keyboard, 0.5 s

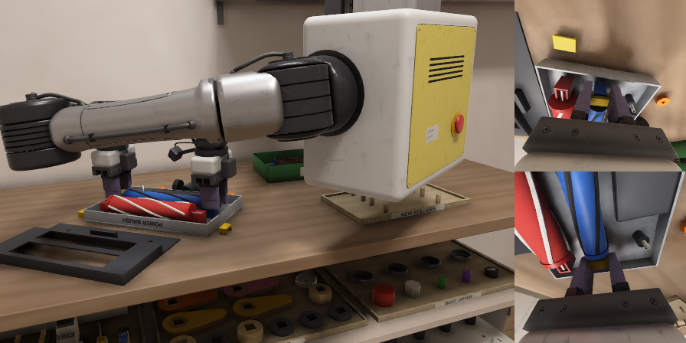R -100 306 876, 0 100 0, 35 0 94, 27. L -333 305 962, 0 100 1, 35 -1 94, 27. Base. Camera 352, -1 27 96, 100 3 0

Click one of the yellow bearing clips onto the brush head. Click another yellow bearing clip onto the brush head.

R> a1 f13 x27 L> f13 x27
